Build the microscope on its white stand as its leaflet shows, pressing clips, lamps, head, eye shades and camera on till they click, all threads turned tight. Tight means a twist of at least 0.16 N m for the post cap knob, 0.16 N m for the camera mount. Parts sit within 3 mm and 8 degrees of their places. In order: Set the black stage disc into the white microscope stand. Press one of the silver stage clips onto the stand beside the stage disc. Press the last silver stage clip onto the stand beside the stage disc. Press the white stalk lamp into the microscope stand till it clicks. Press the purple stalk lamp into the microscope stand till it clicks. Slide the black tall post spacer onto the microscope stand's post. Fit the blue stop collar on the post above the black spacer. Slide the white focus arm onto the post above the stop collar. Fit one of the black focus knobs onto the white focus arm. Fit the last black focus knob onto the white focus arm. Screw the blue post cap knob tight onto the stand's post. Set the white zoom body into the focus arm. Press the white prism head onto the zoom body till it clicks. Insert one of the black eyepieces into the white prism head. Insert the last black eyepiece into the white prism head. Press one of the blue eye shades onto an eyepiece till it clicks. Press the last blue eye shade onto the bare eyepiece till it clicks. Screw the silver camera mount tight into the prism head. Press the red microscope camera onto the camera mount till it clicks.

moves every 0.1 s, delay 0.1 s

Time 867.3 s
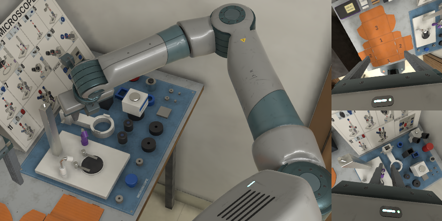C550 R445759467474590536582500557031e544687465 L415723373500600500554500584128e396676293

R515494552503476503500
R515500553503476503500e544504503
R515504552504476504500
R514508551504476504500
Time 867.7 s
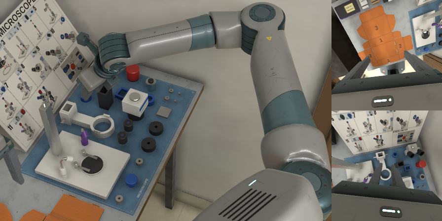C550 R449758485462588530563501577053e560688467 L416723373500600500554500584128e396676293

R514515545504478504500
R511520538503480503500
R508522525503485502500
R504519513502491501500
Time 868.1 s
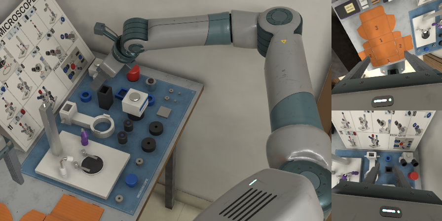C550 R453764498453585522544501590053e568692467 L416723373500600500554500584128e396676293

R502512504
R501505500501498500500
hold
hold
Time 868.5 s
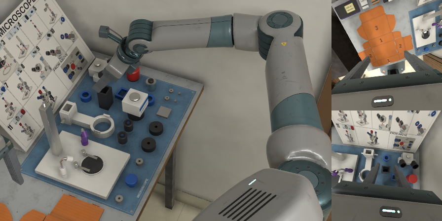C550 R453768500452585521540500592053e568694467 L415723373500600500554500584128e396676293

hold
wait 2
R500504498
R499511498500499500500
R500522498500498500500
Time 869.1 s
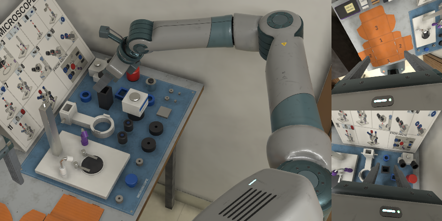C550 R453768500452585521540499592053e568694467 L416723373500600500554500584128e396676293

R500530499
R500529498e491511500
R500522499e492507500
R501512499e495503500
